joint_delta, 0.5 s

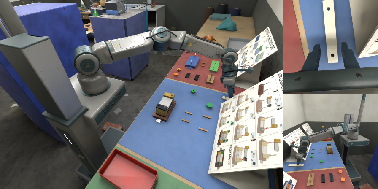R joints 43 81 -59 47 54 54 19, 374 -698 48, -7 -37 -93, -99 16 1, 39. Torso joints 562. Base. Camera -371 -514 588, 67 35 -66, 43 -90 -5

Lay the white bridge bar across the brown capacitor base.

R506511507495503487499500 B500500500
